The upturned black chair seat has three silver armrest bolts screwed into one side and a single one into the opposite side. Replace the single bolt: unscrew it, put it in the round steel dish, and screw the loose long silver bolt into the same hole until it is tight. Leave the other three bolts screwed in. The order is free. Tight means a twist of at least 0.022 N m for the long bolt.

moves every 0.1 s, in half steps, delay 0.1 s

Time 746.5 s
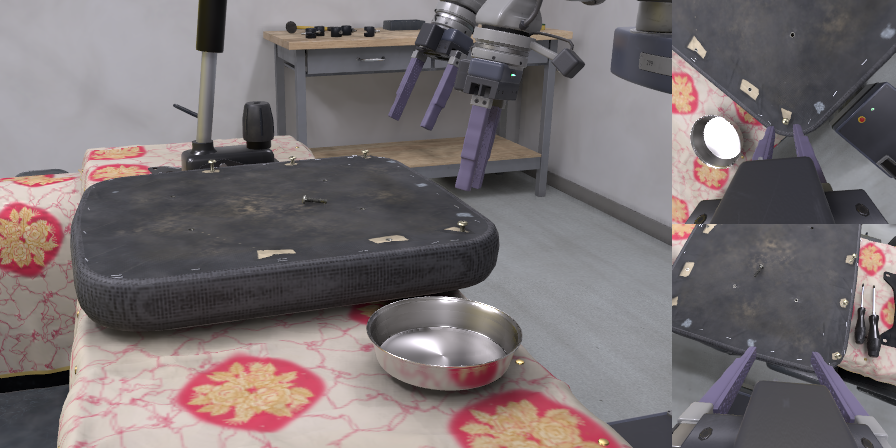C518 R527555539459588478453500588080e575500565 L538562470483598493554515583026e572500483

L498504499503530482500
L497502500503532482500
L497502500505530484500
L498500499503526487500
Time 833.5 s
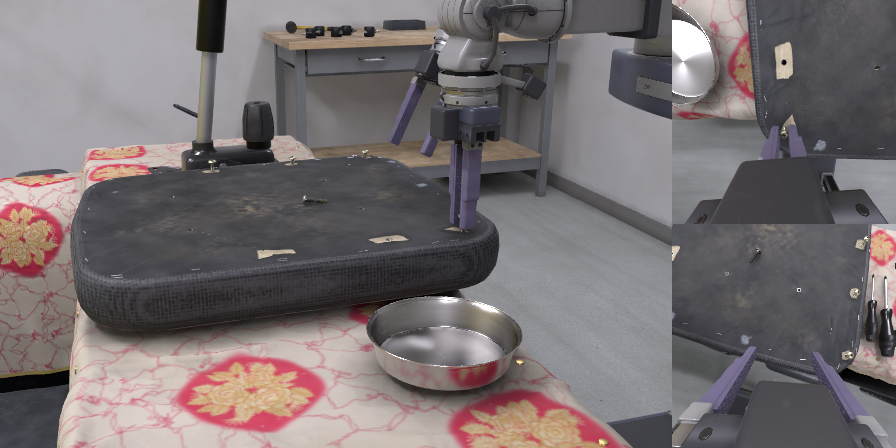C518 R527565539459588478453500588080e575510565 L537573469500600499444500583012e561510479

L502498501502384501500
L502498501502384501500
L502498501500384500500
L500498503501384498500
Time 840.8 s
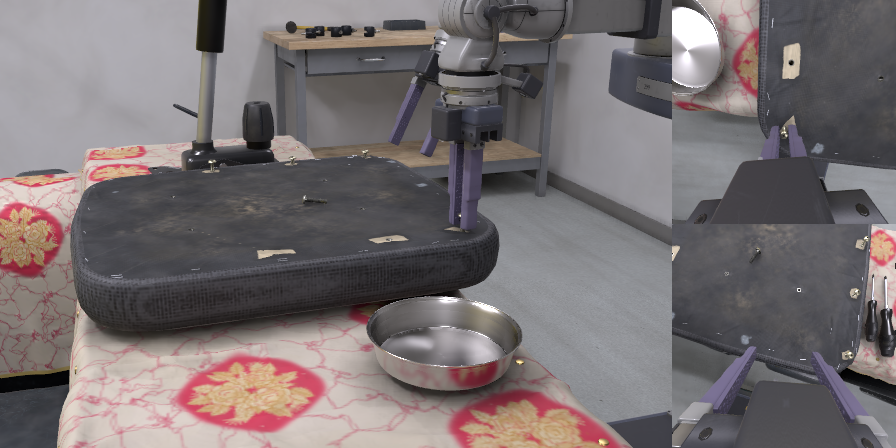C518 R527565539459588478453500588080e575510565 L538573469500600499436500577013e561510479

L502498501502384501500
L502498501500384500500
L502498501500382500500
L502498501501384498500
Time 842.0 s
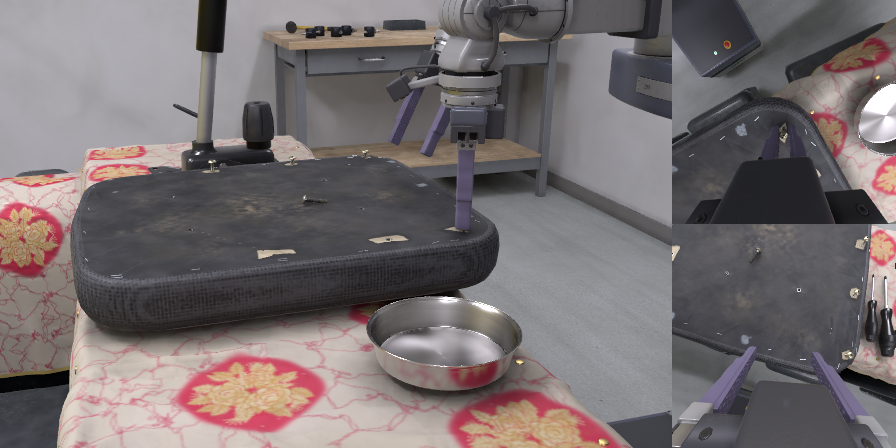C518 R527565539459588478453500588080e575510565 L538573469500600500504500400013e561510478

L500498500500472500500
hold
hold
L500498500500500500500
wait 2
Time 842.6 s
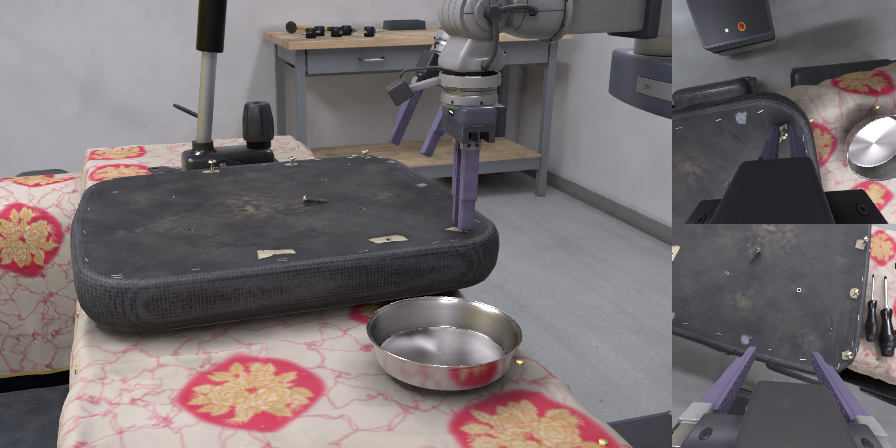C518 R527565539459588478453500588080e575510565 L538573469500600500517500401013e561510478

hold
L500498500500504500510
L500498500500514500505
L500498500500552500500
L502498501500592500500
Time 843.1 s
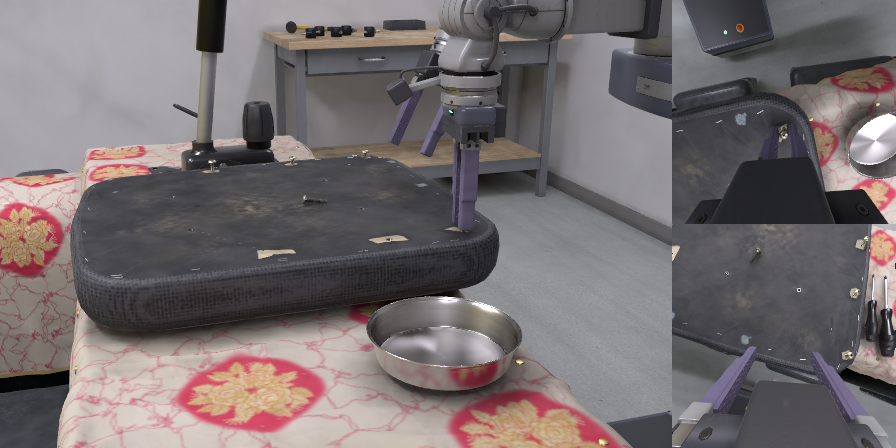C518 R527566539459588478453500588080e575510565 L537573469500600500502500400018e561510478

L502498501500612500500
L502498501500616500500
L499498502500616500500
L500498500500616500500
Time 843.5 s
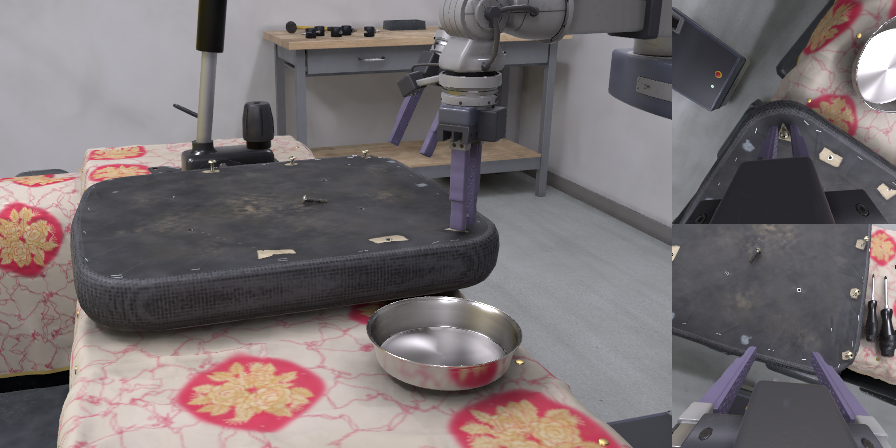C518 R527566539459588478453500588080e575510565 L538573469500600500429500430018e561510478

L500498500500616500500
L500498500500616500500
L502498501498616499500
L502498501498616499500
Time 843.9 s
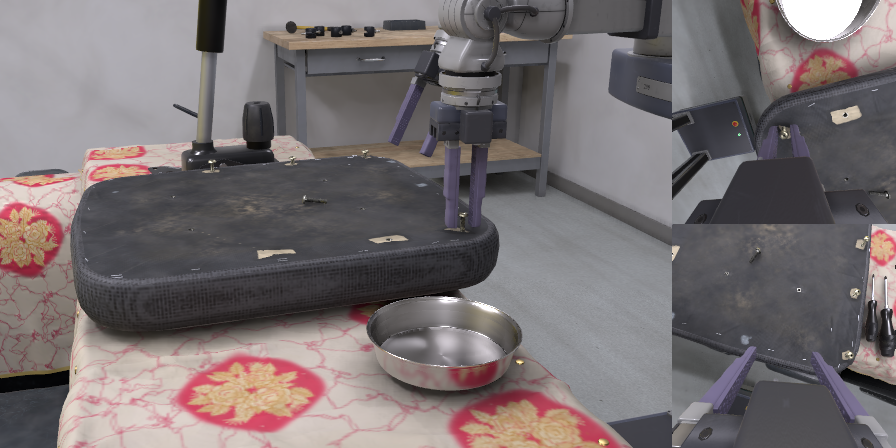C518 R527566539459588478453500588080e575510565 L538573469500600500400500506018e561510478

L500498500500616500500
L500498500500616500500
L500498500500616500500
L500498503500616500500
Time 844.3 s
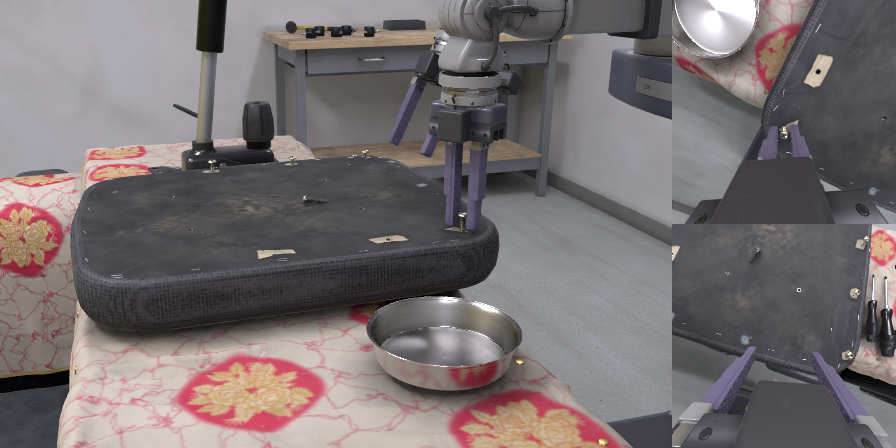C518 R527566539459588478453500588080e575510565 L538573469500600500438500578018e561510478

L500498500500616500500
L500498500500616500500
L500498500500616500500
L502498501500616500500
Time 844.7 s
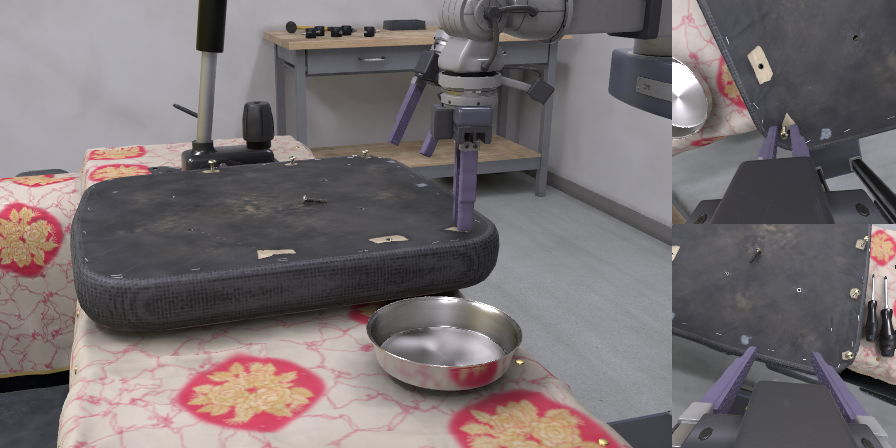C518 R527566539459588478453500588080e575510565 L537573469500600500516500599018e561510478

L502498501500616500500
L500498500500616500500
L500498500499616502500
L500498500499616502500
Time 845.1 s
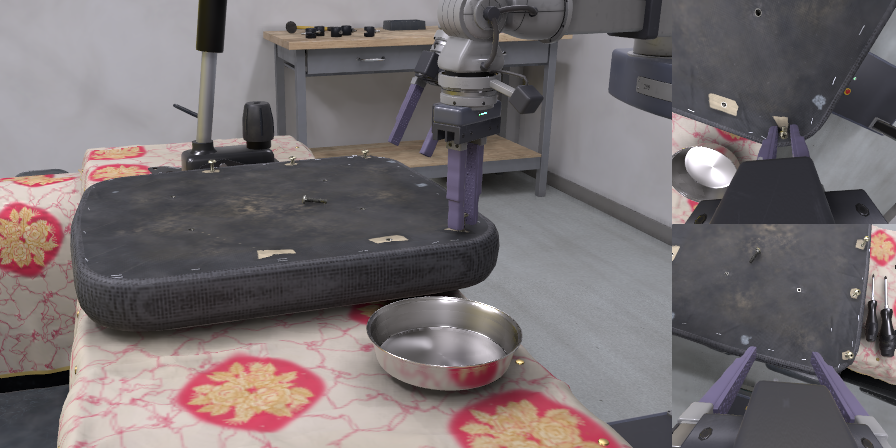C518 R527566539459588478453500588080e575510565 L537573469500600500583500555018e561510478

L502498501500616500500
L500498500498616499500
L500498500500616500500
L500498503500616500500
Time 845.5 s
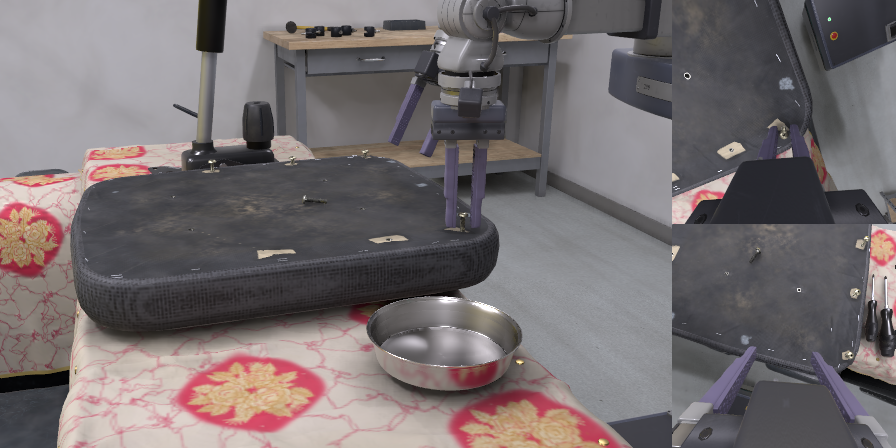C518 R527566539459588478453500588080e575510565 L537573469500600500597500476018e561510478

L502498501500618500500
L500498500499608502500
L500498500500570500500
L500498500500528500500
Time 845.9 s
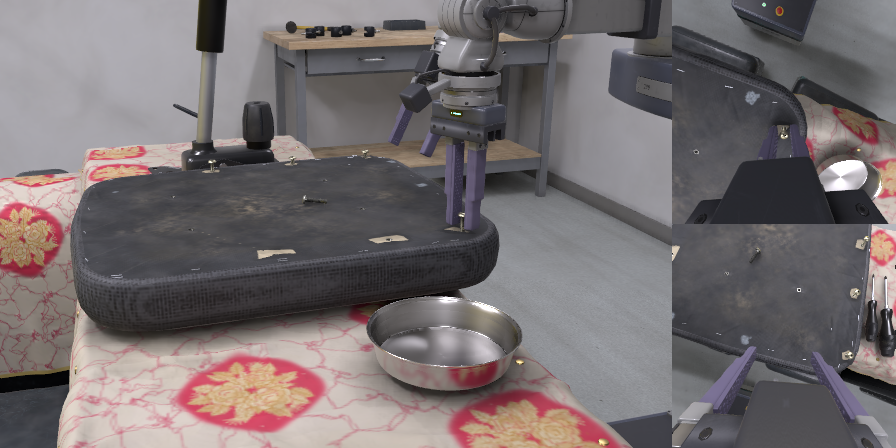C518 R527566539459588478453500588080e575510565 L538573469500600500557500418018e561510479

hold
hold
L502498501500496500492
L502498501500486500500
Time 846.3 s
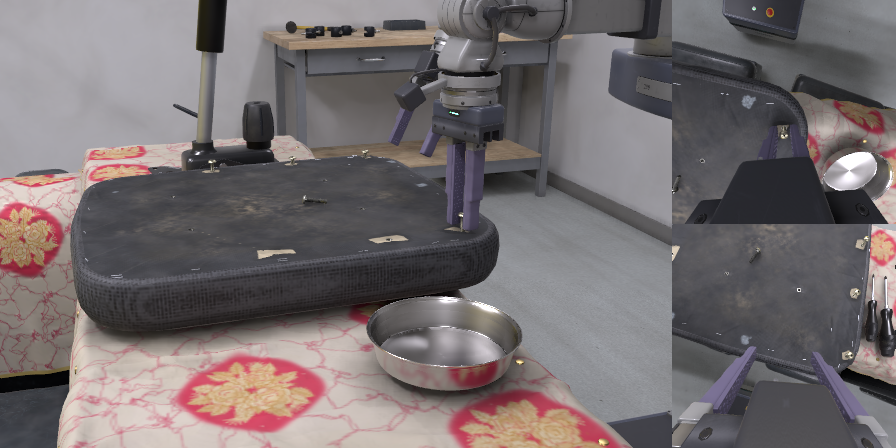C518 R527566539459588478453500588080e575510565 L537573469500600500556500417018e561510479

L502498501500450500500
L500498500500410500500
L500498500500390500500
L500498500500386500500
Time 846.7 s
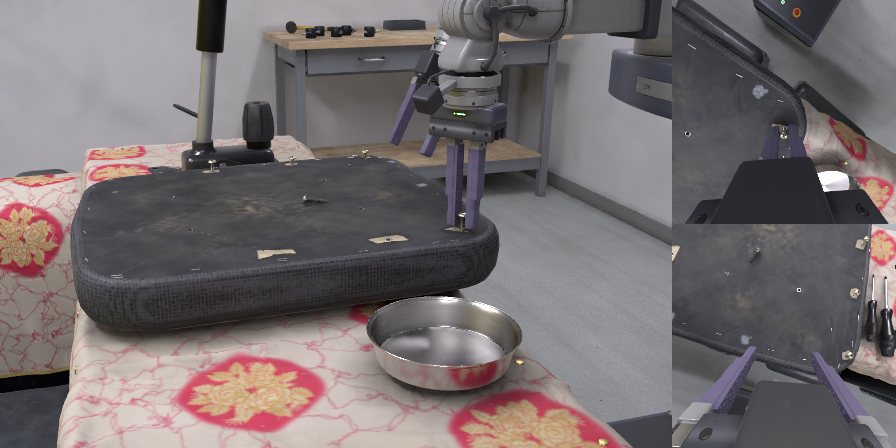C518 R527566539459588478453500588080e575510565 L538573469500600500591500458012e561510478

L500498500500384500500
L500498500500384500497
L500498500500384500500
L500498500500384500500
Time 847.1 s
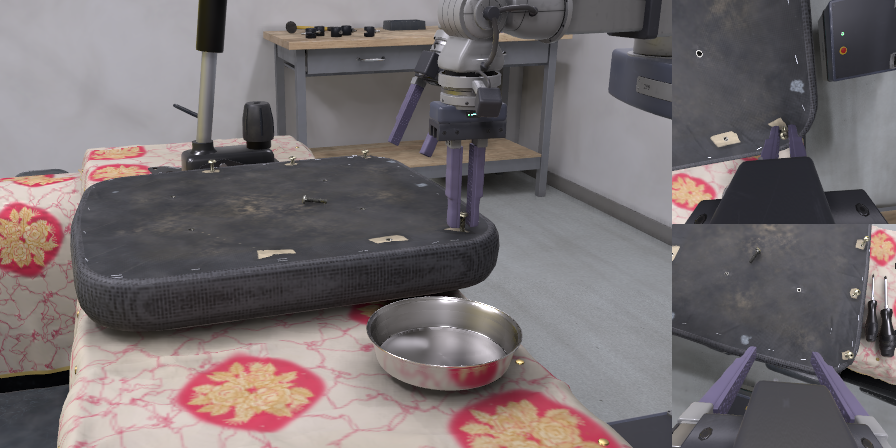C518 R527565539459588478453500588080e575510565 L537573469500600500592500538012e561510478

L500498500500384500500
L502498501500384500500
L502498501500382500500
L502498501500384500500
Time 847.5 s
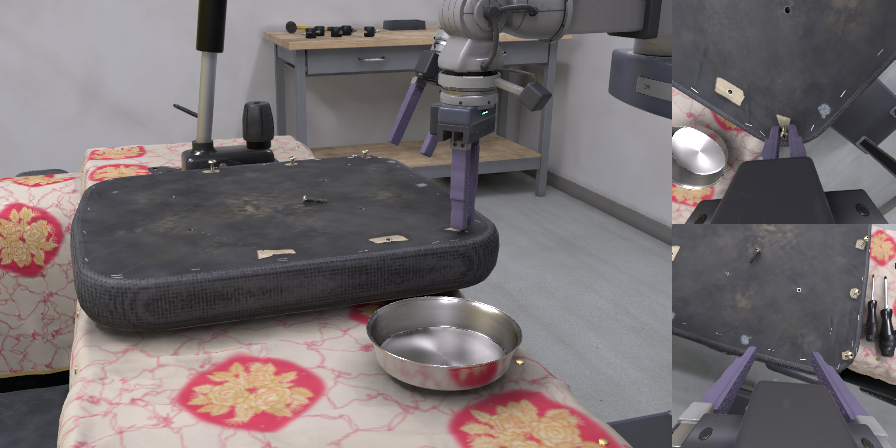C518 R527565539459588478453500588080e575510565 L537573469500600500534500594012e561510479

L502498501500384500500
L502498501500384500500
L502498501501384498500
L502498501503384500500
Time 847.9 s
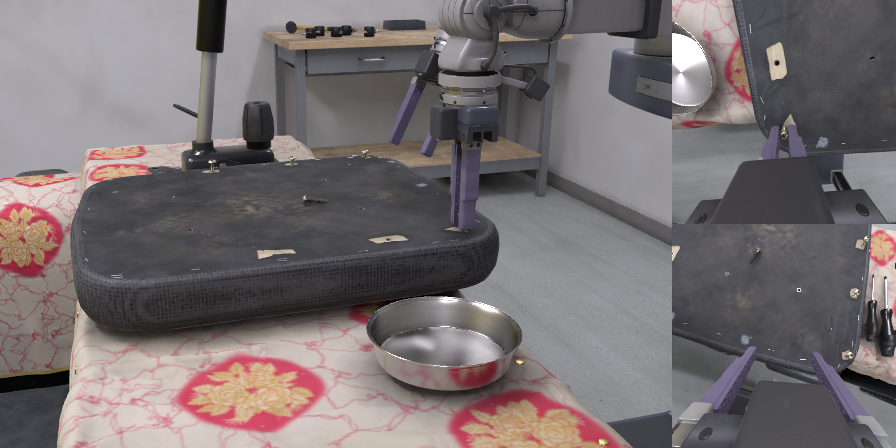C518 R527565539459588478453500588080e575510565 L537573469500600499453500588012e561510479

L502498501502384501500
L502498501500384500500
L502498501500384500500
L500498503500382500500
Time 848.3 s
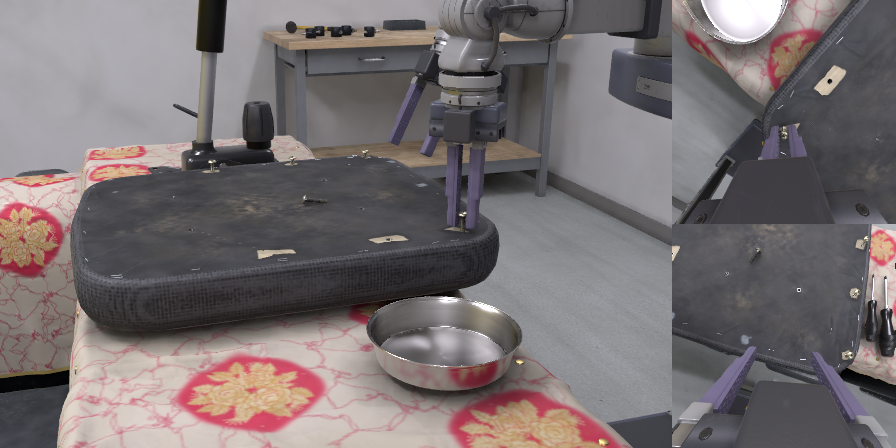C518 R527565539459588478453500588080e575510565 L538573469500600500403500524012e561510478

L500498503500384500500
L500498503500384500500
L500498503502384501500
L500498503502382501500
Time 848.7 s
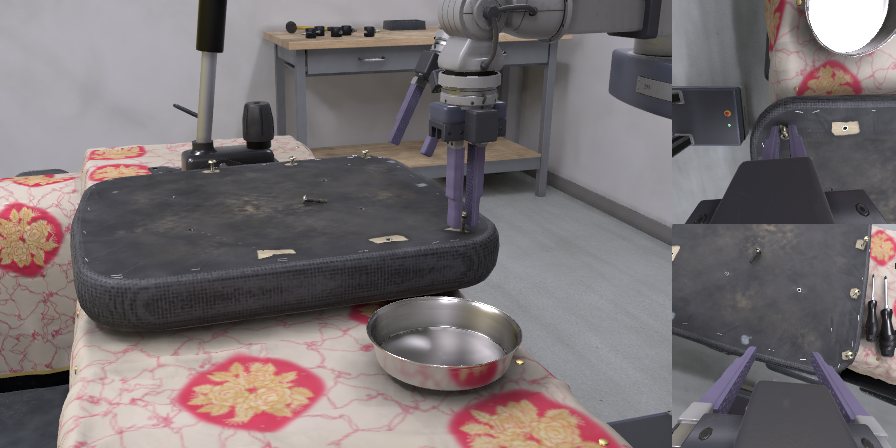C518 R527565539459588478453500588080e575510565 L538573469500600499417500444012e561510479

L502498501502384501500
L500498500500384500500
L499498502500384500500
L499498502500390500500
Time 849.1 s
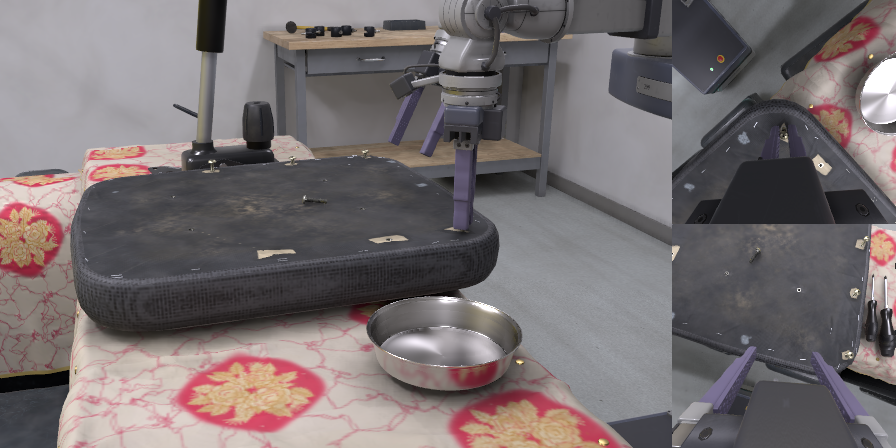C518 R527565539459588478453500588080e575510565 L538573469500600500485500401012e561510479

L499498502500428500500
hold
L500498500500496500500
hold
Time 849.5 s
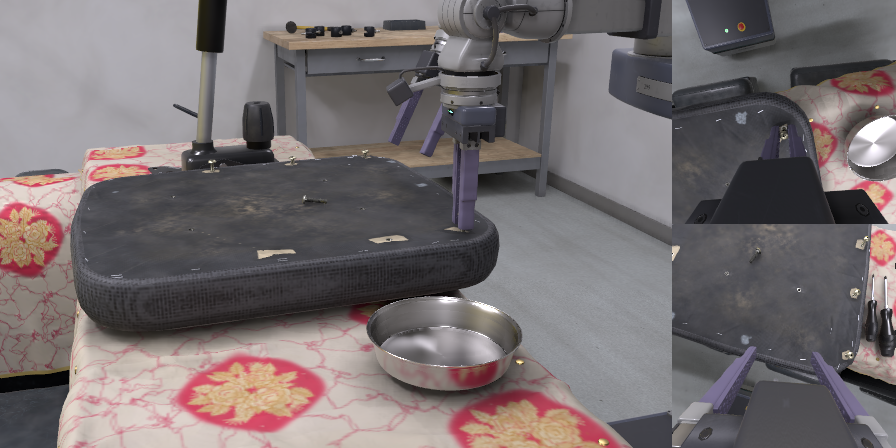C518 R527565539459588478453500588080e575510565 L538573469500600500517500401012e561510479

L500498500500500500500
hold
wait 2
L500498500500504500506
L499498502500514500500
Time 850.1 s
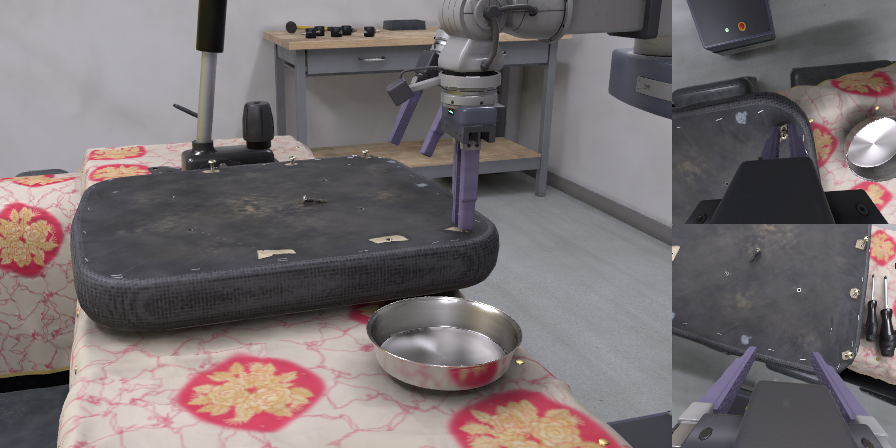C518 R527565539459588478453500588080e575510565 L538573469500600500517500401012e561510479

L499498502500552500500
L500498500500590500500
L502498501500612500500
L502498501500616500500
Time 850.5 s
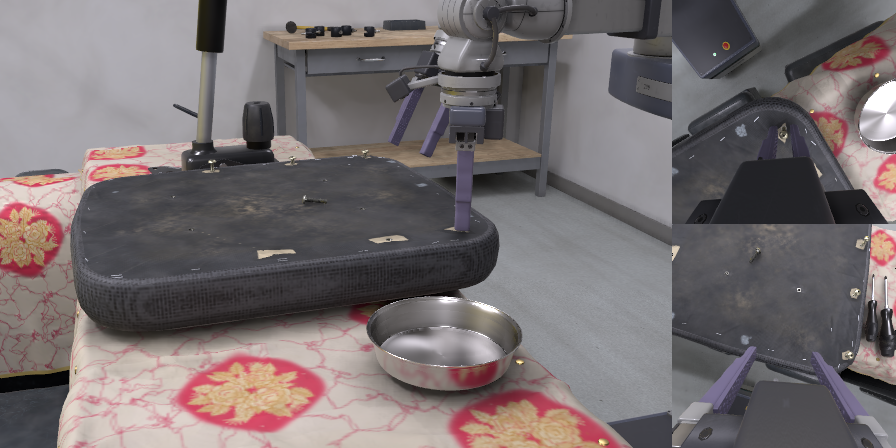C518 R527566539459588478453500588080e575510565 L538573469500600500463500407018e561510479

L502498501500616500500
L500498500500616500500
L500498500500618500500
L500498500500616500500
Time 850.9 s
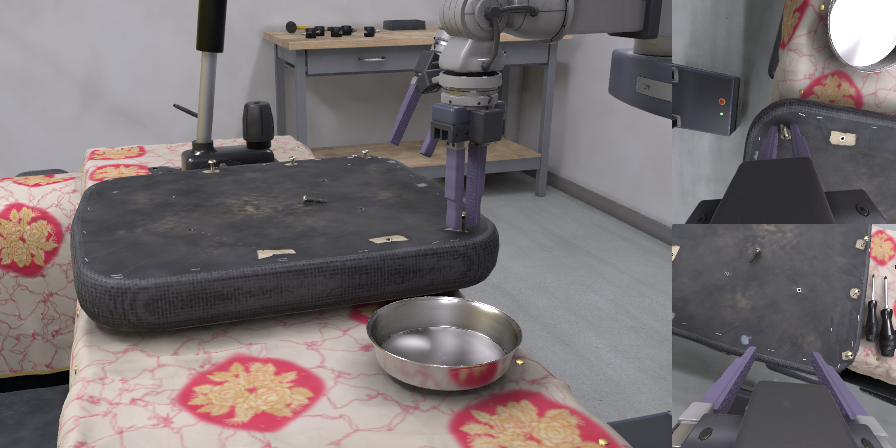C518 R527566539459588478453500588080e575510565 L538573469500600500406499465018e561510478

L500498500500614500500
L500498500498618499500
L502498501498618499500
L500498503500616500500
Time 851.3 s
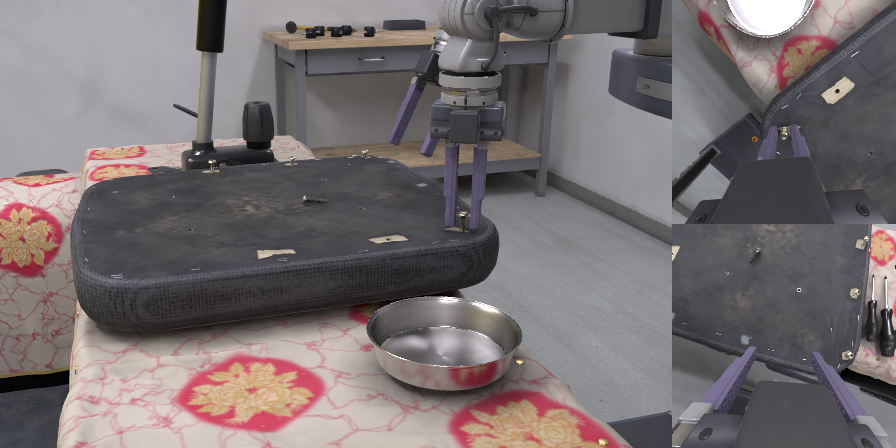C518 R527566539459588478453500588080e575510565 L538573469500600500411500546018e561510479

L502498501500616500500
L500498500500614500500
L500498500500616500500
L500498500500616500500
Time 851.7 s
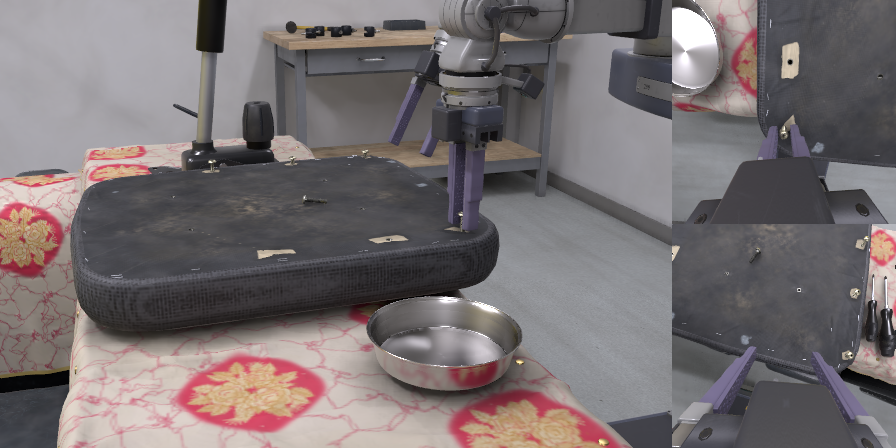C518 R527566539459588478453500588080e575510565 L538573469500600500474500597018e561510478

L500498500498616499500
L500498500498616499500
L500498503500616500500
L502498501500616500500
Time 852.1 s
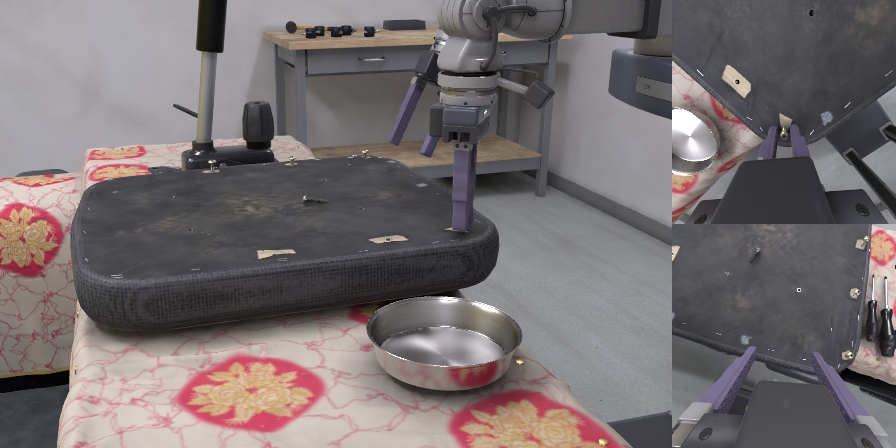C518 R527566539459588478453500588080e575510565 L537573469500600500555500584018e561510478

L500498500500614500500
L500498500500616500500
L500498500500616500500
L502498501500616500500
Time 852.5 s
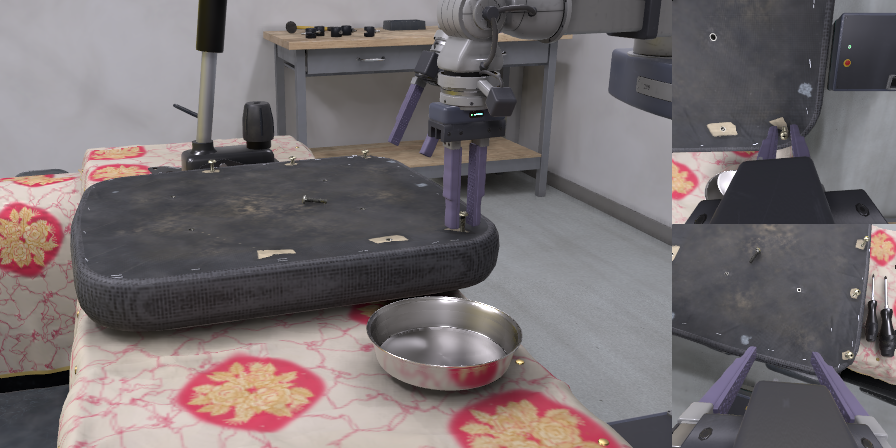C518 R527566539459588478453500588080e575510565 L537573469500600500599500517018e561510478

L502498501500616500500
L500498500500616500500
L500498500500616500500
L500498500500610500500
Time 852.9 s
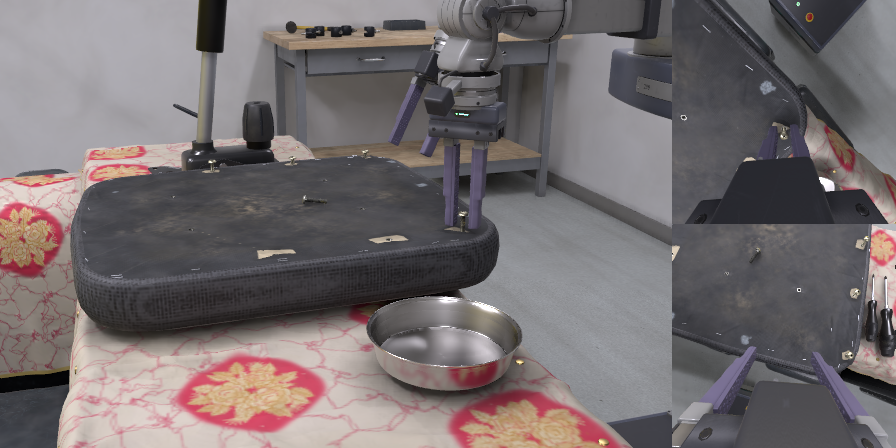C518 R527566539459588478453500588080e575510565 L538573469500600500579500438018e561510478

L502498501500570500500
L500498500500528500500
hold
hold
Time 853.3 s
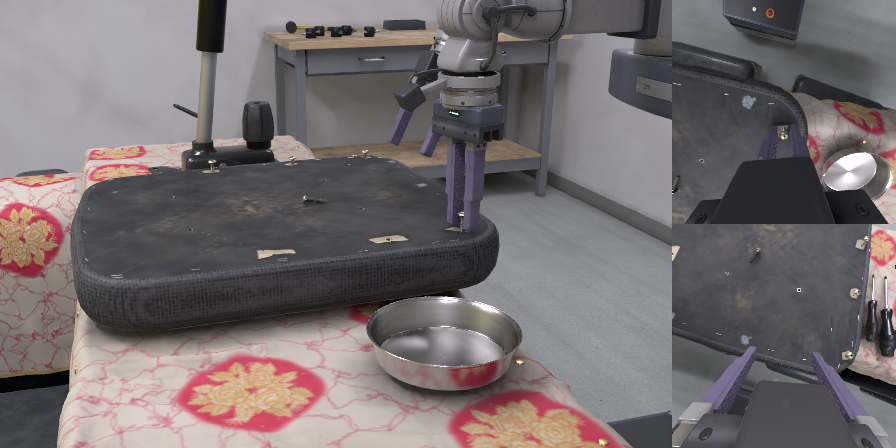C518 R527566539459588478453500588080e575510565 L537573469500600500555500417018e561510478

L502498501500496500492
L502498501500488500500
L502498501499450502500
L500498500499410502500
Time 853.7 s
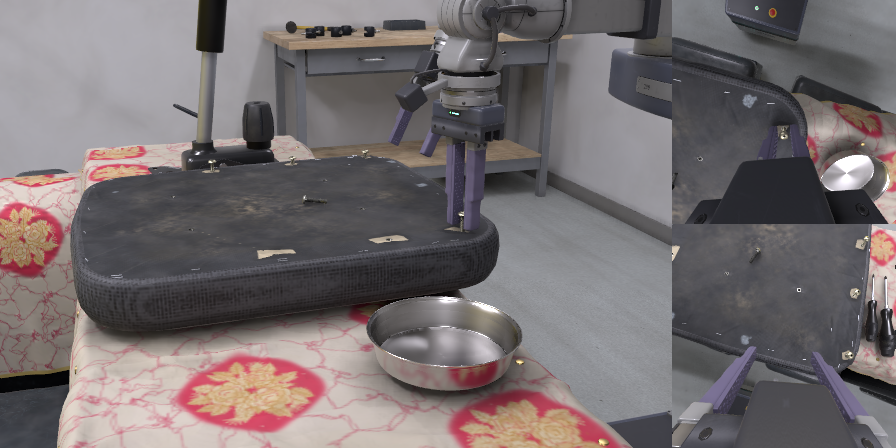C518 R527566539459588478453500588080e575510565 L538573469500600500567500426018e561510479

L500498500500388500500
L500498500502384501500
L500498500500384500500
L500498500500382500497
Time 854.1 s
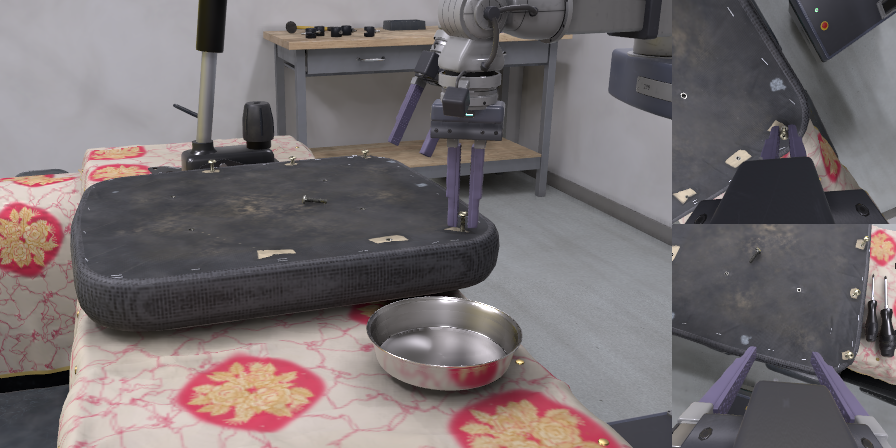C518 R527566539459588478453500588080e575510565 L538573469500600500600500498012e561510478

L500498500500384500500
L500498500500386500500
L500498500500386500500
L502498501500382500500
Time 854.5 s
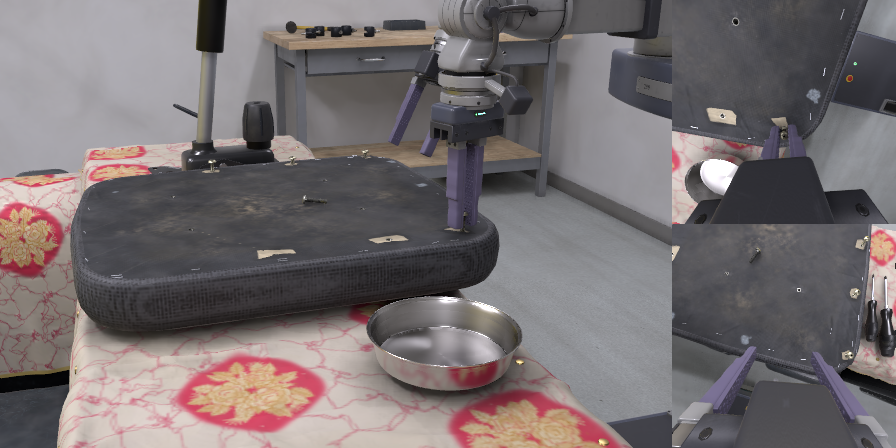C518 R527565539459588478453500588080e575510565 L537573469500600500569500572012e561510479

L502498501500384500500
L502498501500384500500
L502498501500384500500
L502498501500382500500
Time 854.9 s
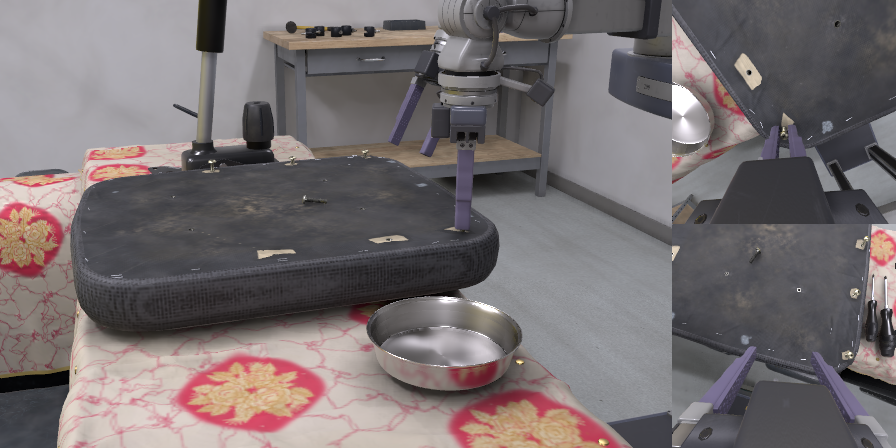C518 R527565539459588478453500588080e575510565 L537573469500600499493501600012e561510479

L502498501503382500500
L502498501503384500500
L502498501500384500500
L502498501500382500500
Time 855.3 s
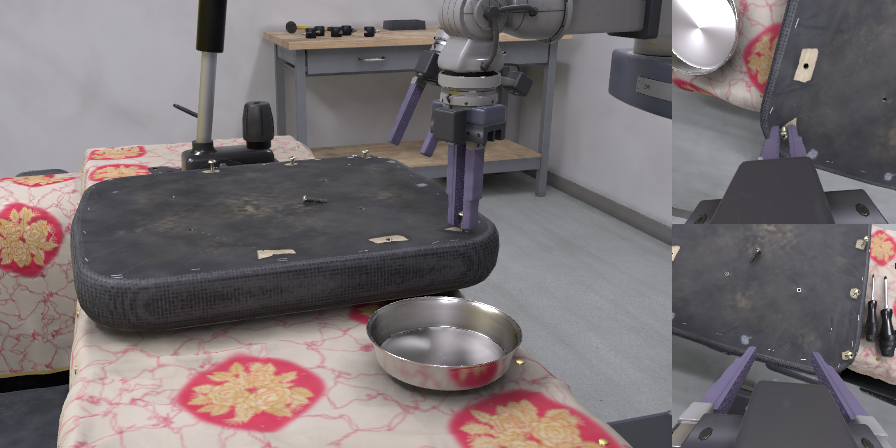C518 R527565539459588478453500588080e575510565 L537573469500600500421500561012e561510478

L502498501500384500500
L500498503500384500500
L500498503500384500500
L500498503502384501500
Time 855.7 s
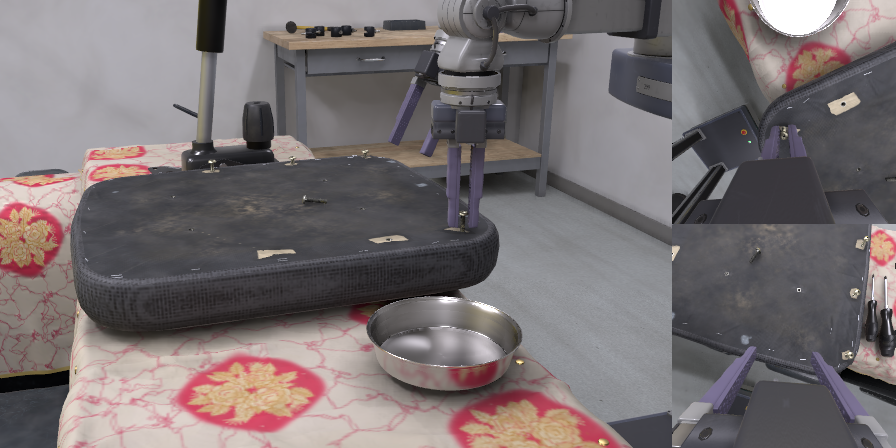C518 R527565539459588478453500588080e575510565 L538573469500600499401500483012e561510479

L500498503502384501500
L500498503500382500500
L500498503500384500500
L499498502500386500500
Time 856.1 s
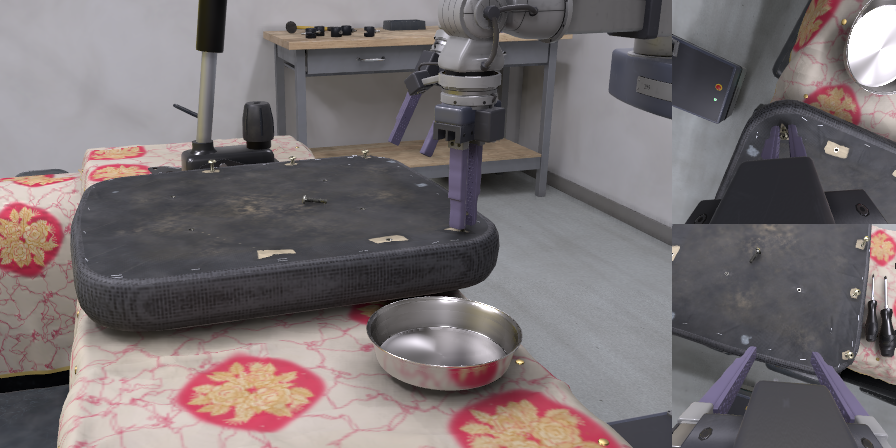C518 R527565539459588478453500588080e575510565 L538573469500600499446500416012e561510479

L499498502502384501500
L499498502502392501500
L500498500500430500500
L500498500500472500500
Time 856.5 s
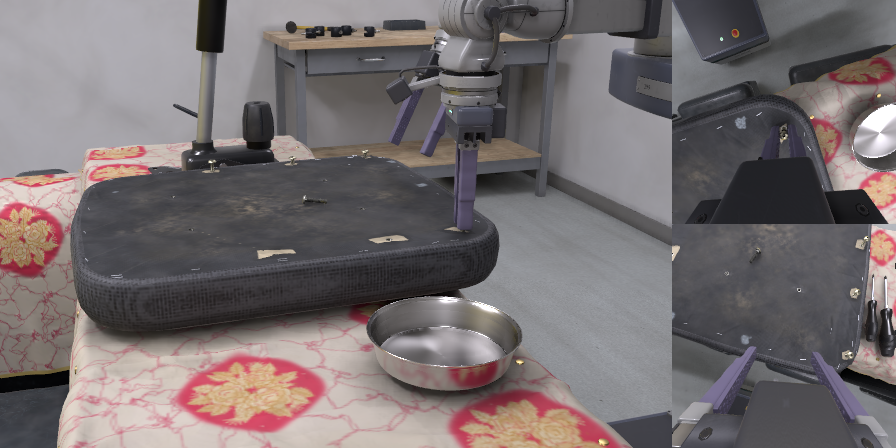C518 R527565539459588478453500588080e575510565 L538573469500600500514500401012e561510478

hold
hold
L500498500500500500500
hold
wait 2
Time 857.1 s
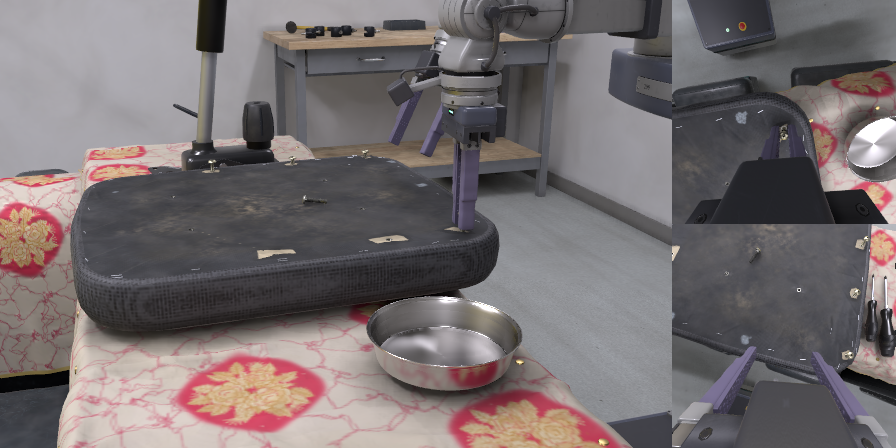C518 R527565539459588478453500588080e575510565 L538573469500600500517500402012e561510478

L500498500500504500506
L499498502500514500500
L499498502500552500500
L500498500500592500500
L500498500500614500500
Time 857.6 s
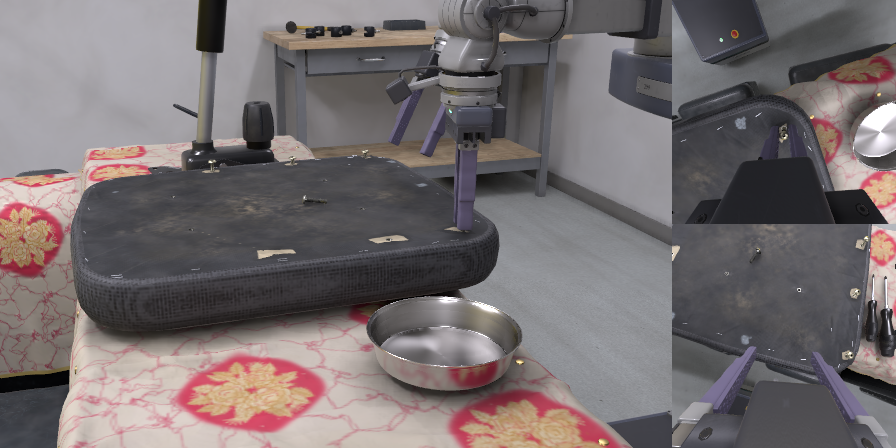C518 R527566539459588478453500588080e575510565 L537573469500600500483500401018e561510478

L502498501500616500500
L500498503500616500500
L500498503500618500500
L500498500500618500500
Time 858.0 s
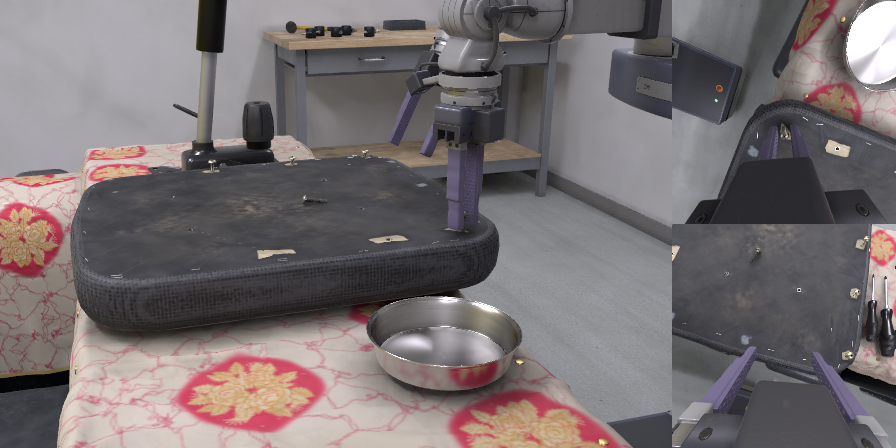C518 R527566539459588478453500588080e575510565 L538573469500600500416500446018e561510479

L500498500500616500500
L500498500500614500500
L500498500500616500500
L500498500500616500500
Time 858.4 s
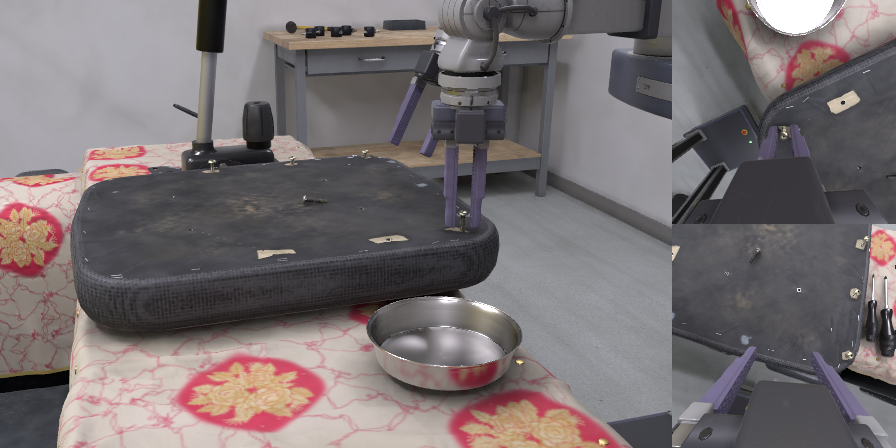C518 R527566539459588478453500588080e575510565 L537573469500600500403500526018e561510478

L502498501500616500500
L502498501500616500500
L502498501500618500500
L500498500500618500500
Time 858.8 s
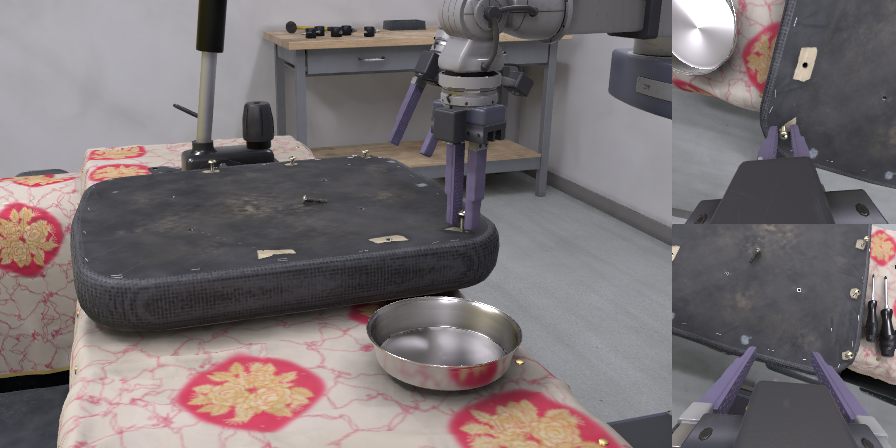C518 R527566539459588478453500588080e575510565 L538573469500600500455500589018e561510478

L500498500500616500500
L500498500499614502500
L500498500499616502500
L502498501498616499500
